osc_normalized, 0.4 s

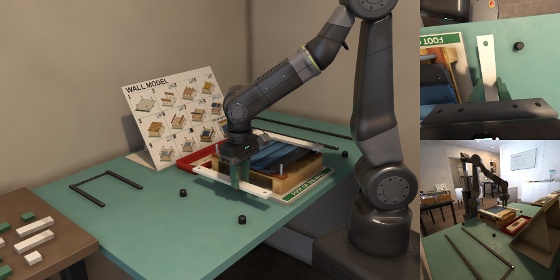R 323 243 47, 0 1 -100, -24 97 1, 29. Base. Camera -444 788 534, 80 -48 -36, -53 -85 -5

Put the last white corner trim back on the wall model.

[0.116, -0.298, 0.409, 0.000, 0.000, 0.000, 1.00, 0.000, 0.000, 0.000]
